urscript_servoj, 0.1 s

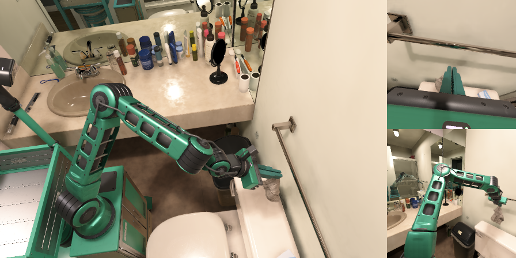R joints 132 -41 98 105 -45 -6 -161, 1020 -71 1020, 81 0 -59, 0 -100 0, 3. Camera 747 -408 1835, 0 59 -81, 99 -11 -9
servoj([2.3074, -0.7235, 1.7089, 1.8250, -0.7846, -0.1088, -2.8035])
rq_move(249)

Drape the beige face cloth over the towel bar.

servoj([2.3066, -0.7236, 1.7085, 1.8253, -0.7833, -0.1085, -2.8019])
rq_move(250)
